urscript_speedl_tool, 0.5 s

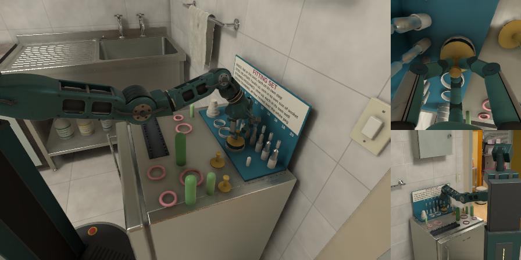R 169 513 647, 8 100 3, -100 8 2, 8, tips 0 -12 152, 11 6 152, -10 6 152. Base. Camera 588, 1 61 79, 100 -2 0

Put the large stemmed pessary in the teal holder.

speedl(in_tool([-0.001, 0.005, 0.046, 0.00, 0.00, 0.00]), a=5)
rq_move(255)
set_thumb([0.000, 0.000, 0.000])
set_index([0.000, 0.000, 0.000])
set_middle([0.000, 0.000, 0.000])
set_base([0.000, 0.000, 0.000])
